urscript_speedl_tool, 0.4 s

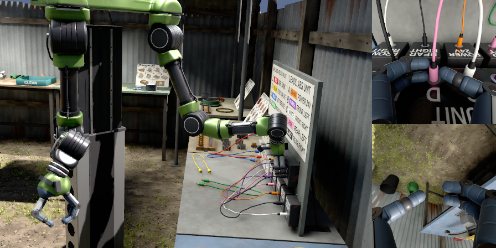R -342 574 1039, 15 96 -22, 83 0 56, 25, tips 0 -21 130, 12 20 131, -12 20 131. L 418 581 1566, 15 99 -2, 13 0 99, 13, tips 0 15 128, 12 -15 130, -12 -15 130. Base. Camera 766, 1 24 97, 100 -5 0

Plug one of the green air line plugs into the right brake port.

speedl(in_tool([0.000, -0.001, 0.000, 0.00, 0.00, 0.00]), a=5) # right
rq_move(206) # right
set_thumb([0.000, 0.000, 0.000]) # right
set_index([0.000, 0.000, 0.000]) # right
set_middle([0.000, 0.000, 0.000]) # right
speedl(in_tool([0.006, -0.001, -0.007, 0.00, 0.00, 0.00]), a=5) # left
rq_move(205) # left
set_thumb([0.000, 0.000, -0.001]) # left
set_index([0.000, -0.001, -0.001]) # left
set_middle([0.000, -0.001, 0.000]) # left
set_base([0.000, 0.000, 0.000])
